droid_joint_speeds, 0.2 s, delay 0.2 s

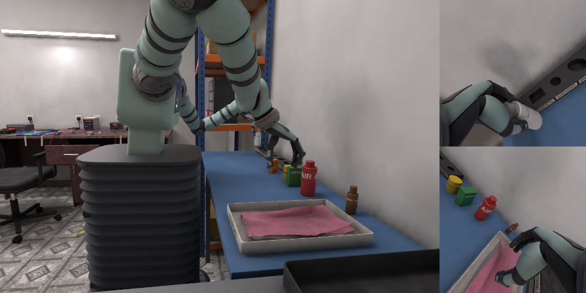R joints 110 94 -126 141 52 -57 107, 402 -288 151, 0 0 -100, 100 1 0, 49, tips 12 9 104, 18 70 105, 4 70 105. L joints 23 41 10 108 66 -110 56, 509 406 134, -1 0 -100, -98 -21 1, 29, tips 13 -16 104, 18 -58 105, 3 -58 105. Torso joints 240. Base. Camera 187 -861 308, 8 98 -19, 100 -8 1

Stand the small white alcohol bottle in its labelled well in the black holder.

[0.00, 0.00, 0.00, 0.00, 0.00, 0.00, 0.00, 0.39, 0.000, 0.000, 0.000, 0.000, 0.000, 0.000, 0.000, 0.000, 0.000, 0.21, 0.02, -0.05, -0.52, -0.16, 0.36, -0.36, 0.82, 0.000, 0.000, 0.000, 0.000, 0.000, 0.000, 0.000, 0.000, 0.000, 0.000, 0.000, 0.000, 0.00]
